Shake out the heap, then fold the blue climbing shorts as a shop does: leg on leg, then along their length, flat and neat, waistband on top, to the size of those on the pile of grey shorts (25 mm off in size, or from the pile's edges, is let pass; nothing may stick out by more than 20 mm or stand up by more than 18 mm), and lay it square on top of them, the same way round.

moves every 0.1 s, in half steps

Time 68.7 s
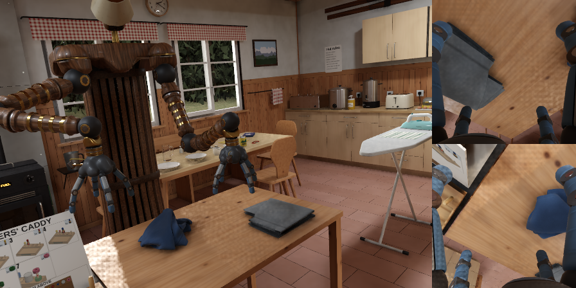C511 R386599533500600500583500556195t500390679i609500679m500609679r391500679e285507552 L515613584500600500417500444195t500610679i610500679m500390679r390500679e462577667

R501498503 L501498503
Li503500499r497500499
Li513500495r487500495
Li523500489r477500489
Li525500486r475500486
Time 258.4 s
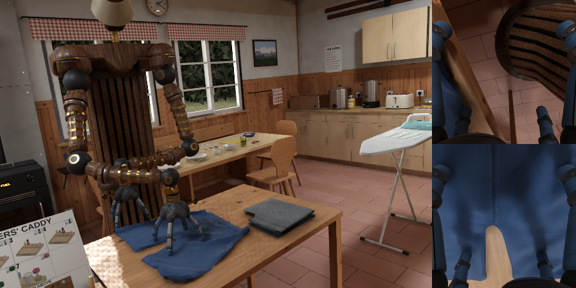C511 R446665570500600500481500402195t500390679i610500679m500610679r391500678e345572586 L373664640500600500406500534195t500610679i610500679m500390679r390500679e457590702

hold
Rm501500500 L499498502
hold
Rt500501500i499500501
Rr500501500
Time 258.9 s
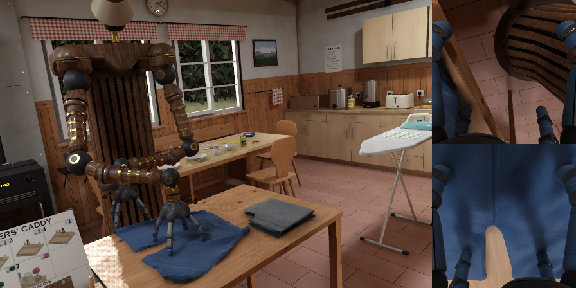C511 R446665570500600500481500402195t500390679i610500678m500610679r390500679e345572586 L373664640500600500406500534195t500610679i610500679m500390679r390500679e457590702

Rm500499501 L501492503
L503480504
L506466505
Rm500499500 L513456506
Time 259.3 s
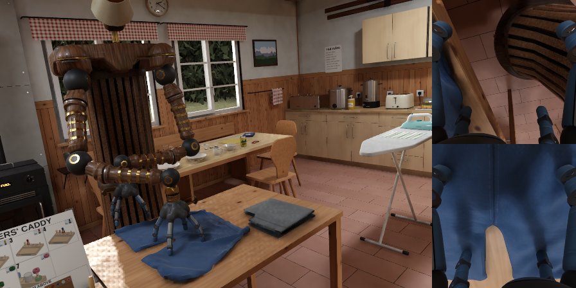C511 R446665570500600500481500402195t500390679i610500679m500610679r390500679e345572586 L374659641499600500406500534195t500610679i610500679m500390679r390500679e458590702

L519460507
L523476508
L524490509
L531496508
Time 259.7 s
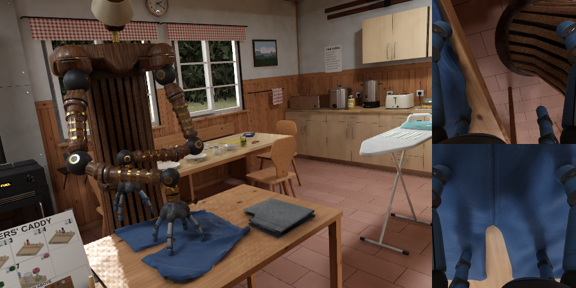C511 R446665570500600500481500402195t500390679i610500679m500610679r390500679e345572586 L379654642500600500406500534195t500610679i610500679m500390679r390500679e464588701

L541498506
L548500505
L552498502
L556498502
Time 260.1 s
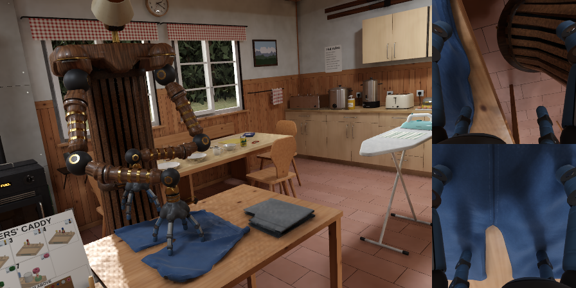C511 R446665570500600500481500402195t500390679i610500679m500610679r390500679e345572586 L390654643500600500406500534195t500610679i610500679m500390679r390500679e474585702

L561498502
L562498500
Rm499500500 L564500500
Rt500500501 L563500497
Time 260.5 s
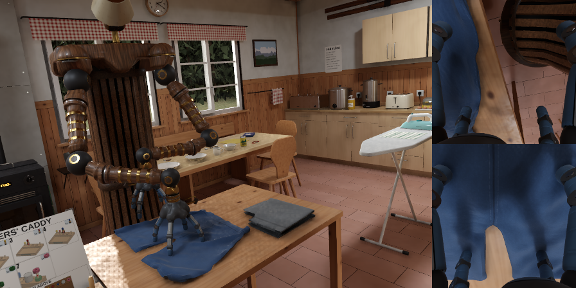C511 R446665570500600500481500402195t500390679i610500679m500610679r390500679e345572586 L404654642500600500406500534195t500610679i610500679m500390679r390500679e486579704

Rt500500501r500499500 L563498497
Rt500501500 L561498498
Rt500500499 L557500496
L554500494
